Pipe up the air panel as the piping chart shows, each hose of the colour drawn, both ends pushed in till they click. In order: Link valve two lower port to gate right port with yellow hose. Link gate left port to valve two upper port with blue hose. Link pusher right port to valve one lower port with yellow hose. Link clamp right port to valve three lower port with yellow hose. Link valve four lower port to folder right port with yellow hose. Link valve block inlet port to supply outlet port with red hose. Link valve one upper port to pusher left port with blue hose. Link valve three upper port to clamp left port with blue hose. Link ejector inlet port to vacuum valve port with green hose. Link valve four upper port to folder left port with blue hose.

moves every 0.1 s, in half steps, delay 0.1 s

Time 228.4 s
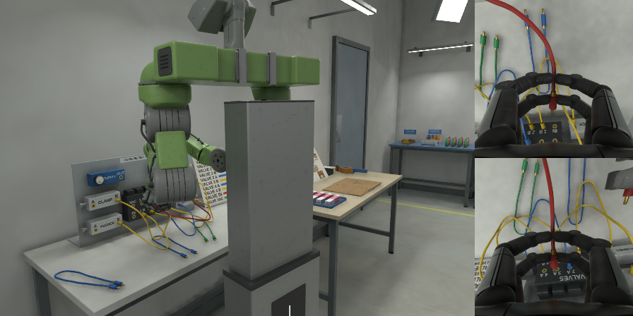C509 R431589600501600501424501435000t518491632i518506631m482510630r482488630e490551557 L423603559500600500425500434000t518507631i518492632m482488629r482511629e448558488

B505494507
B505493508
B506493508
B506492508
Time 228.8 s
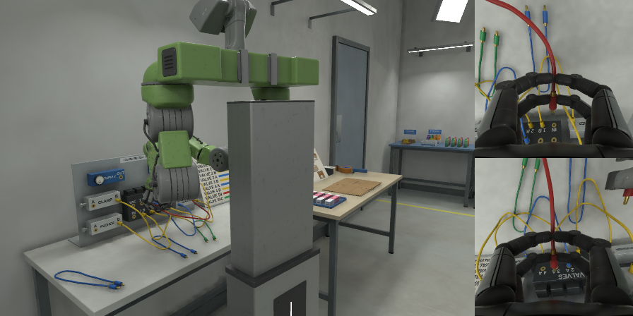C509 R428589602501600501425501434000t518491632i518506631m482510630r482488630e489551561 L422603561500600501426500432000t518507631i518492632m482488629r482511629e449558491

B506492509
B506491510
B507492510
B507491509
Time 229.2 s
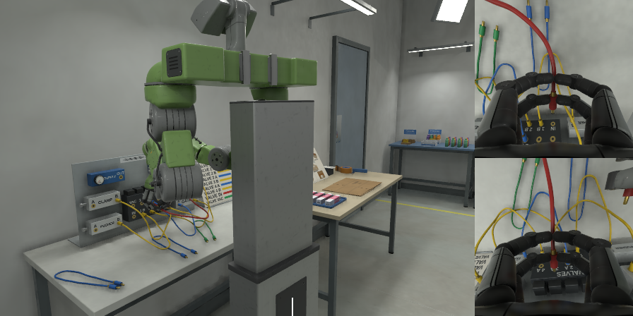C509 R426588604500600501427501431000t518491632i518506631m482510630r482488630e488551565 L420603563500600500428500430000t518507631i518492632m482488629r482511629e449558494

B506491509
B506491510
B507492510
B507492510
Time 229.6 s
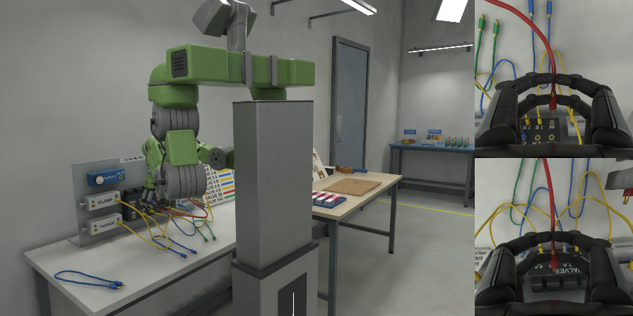C509 R424589606500600501429501430000t518491632i518506631m482510630r482488630e487551568 L419603565500600500430500429000t518507631i518492632m482488629r482511629e450558496

B506491509
B506492509
B506492508
B506493508
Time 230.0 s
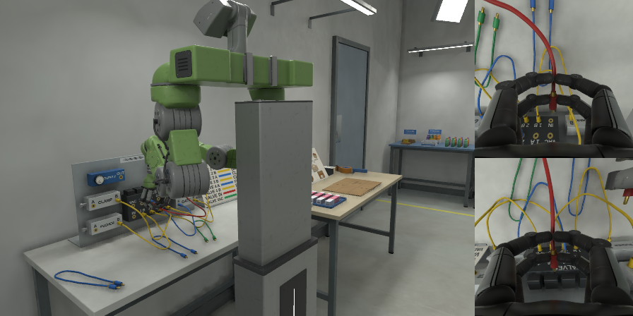C509 R421588608500600501431501428000t518491632i518506631m482510630r482488630e485551572 L418603567500600500432500427000t518507631i518492632m482488629r482511629e450558499

B505493508
B505494507
B504494506
B504495506
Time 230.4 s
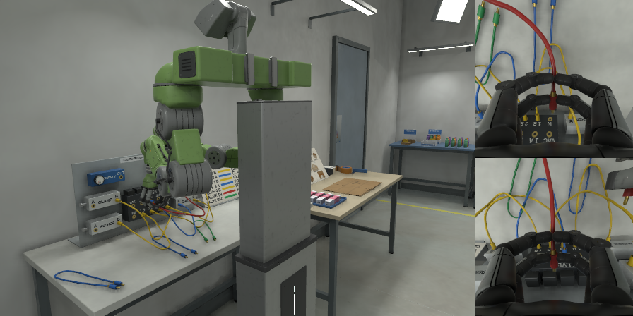C509 R419589610500600501433501426000t518491632i518506631m482510630r482488630e484551576 L417603569500600500434500425000t518507631i518492632m482488629r482511629e451558501

B503496505
B503496504
B502497503
B502498502
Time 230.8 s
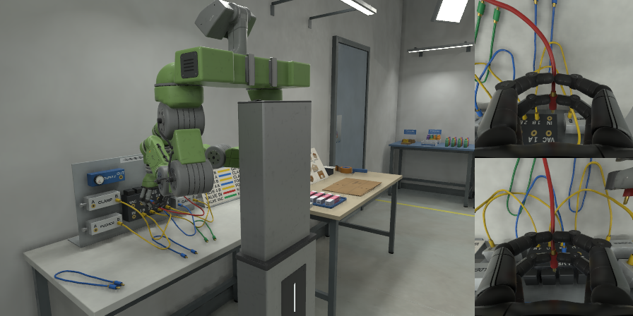C509 R418588611500600501433501425000t518491632i518506631m482510630r482488630e483551577 L416603569500600500435500424000t518507631i518492632m482488629r482511629e451558502

B501499501
B501499501
B503496505
B506491510
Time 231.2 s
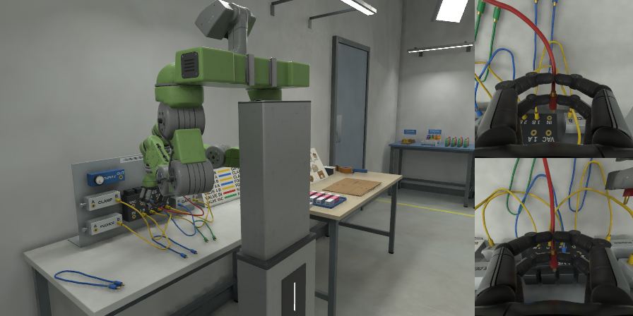C509 R418588611500600501434501425000t518491632i518506631m482510630r482488630e483551578 L416603570500600500435500424000t518507631i518492632m482488629r482511629e451558503

B507490511
hold
hold
hold
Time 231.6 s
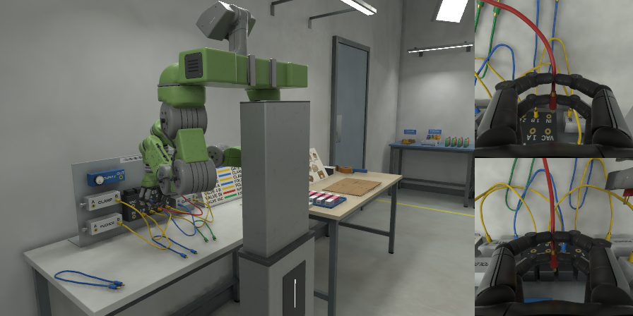C509 R416589614500600500436500424000t518492632i518506631m482510630r482488630e481551581 L415603572500600500437500423000t518507631i518492632m482488629r482511629e451558505

hold
hold
hold
hold
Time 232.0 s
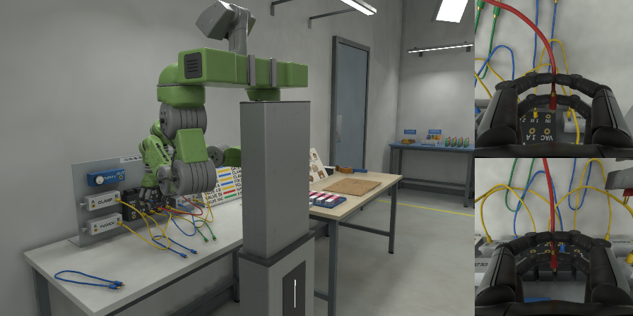C509 R416588612500600501436501424000t518492632i518506631m482510630r482488630e481551581 L415602570500600501437500423000t518507631i518492632m482488629r482511629e451558505

Li500533470
hold
hold
hold
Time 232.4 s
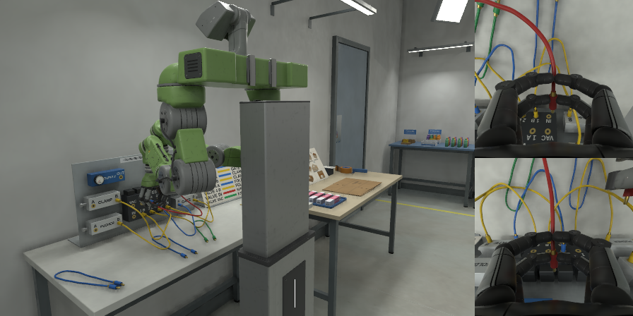C509 R416589613500600500435501424000t518492632i518506631m482510630r482488630e481551581 L415603571500600500437500423000t518507631i518492632m482488629r482511629e451558505

hold
hold
R515488513 L492496520
R530474525500502500500 L483490542
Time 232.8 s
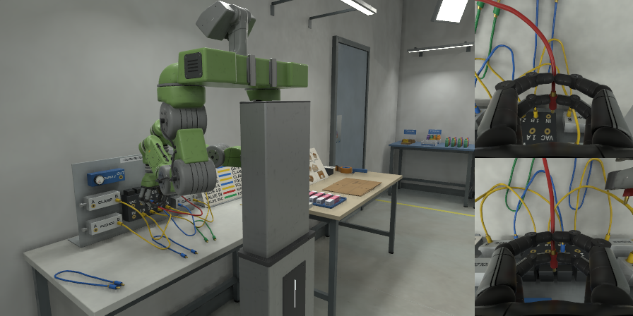C509 R416588613500600501436501424000t518492632i518506631m482510630r482488630e481551581 L414603571500600500437500423000t518507631i518492632m482488629r482511629e451558505

R545458538 L471484569500502500500
R554452543501502502500 L465482584
R543462533 L463484589
R524480517500502500500 L466492581503502501500
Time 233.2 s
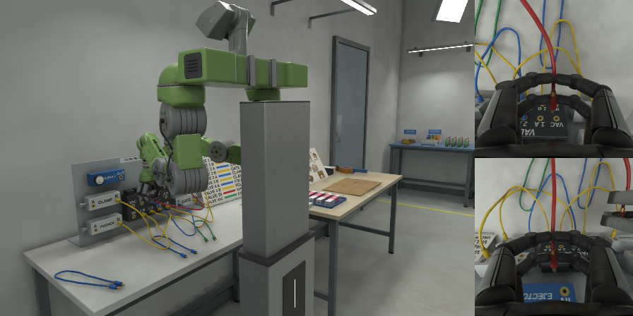C509 R425580621499600501434500424000t518492632i518506631m482510630r482488630e486546583 L408600586501600499436500423000t518507631i518492632m482488629r482511629e445554518

R511492504 L477522553504502500500
L485554523508500498500
L489572496510500497500
L487570482513500496500
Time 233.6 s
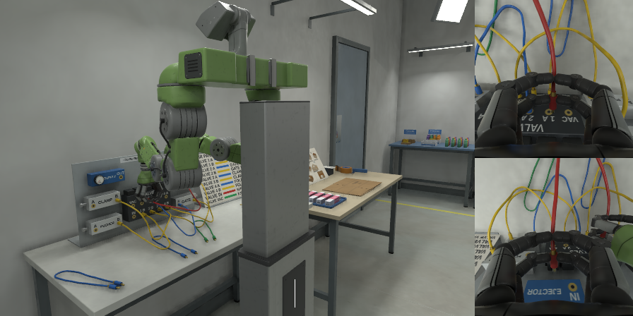C509 R427579623499600501434500425000t518492632i518506631m482510630r482488630e488545583 L403607597502600501435503424000t518507631i518492632m482488629r482511629e439553528

L475560468514500493500
R501498497 L463548460515500490500
L464544477512500492500
L473542500506500495500
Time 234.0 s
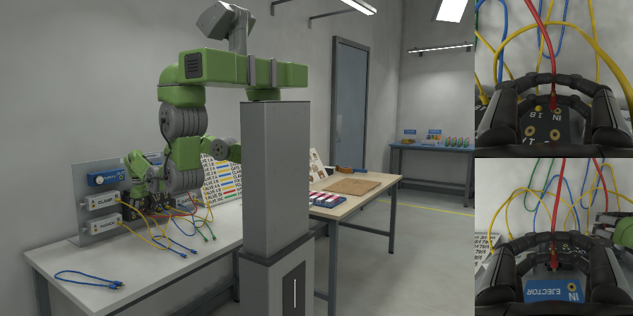C509 R427578622499600501434500425000t518492632i518506631m482510630r482488630e488544583 L397619591508599511436514425000t518507631i518492632m482488629r482511629e437561522

L481534511
Re504480498 L491524513e491504509
Le495508507
L503500501
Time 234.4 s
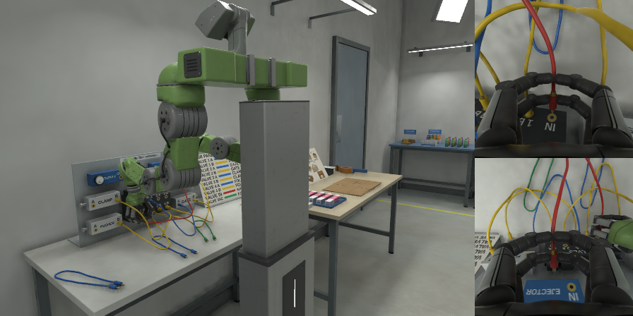C509 R426579622499600501434500425000t518492632i518506631m482510630r482488630e489543583 L393626593510599512436516425000t518507631i518492632m482488629r482511629e434563523

hold
hold
hold
hold
